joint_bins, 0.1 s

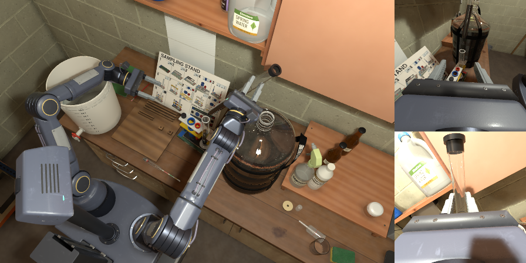R joints -2 1 1 83 0 1 7, 598 -307 670, 99 2 10, 7 -89 -45, 27. L joints 10 26 6 84 55 69 -106, 553 108 395, 23 -93 -29, -97 -23 -1, 69. Torso joints 580. Base. Camera 8 -456 1448, 39 25 -89, 51 -86 -2

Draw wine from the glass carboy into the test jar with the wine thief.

128 128 128 130 129 127 129 0 128 128 128 128 128 128 128 159 128 128 128 128
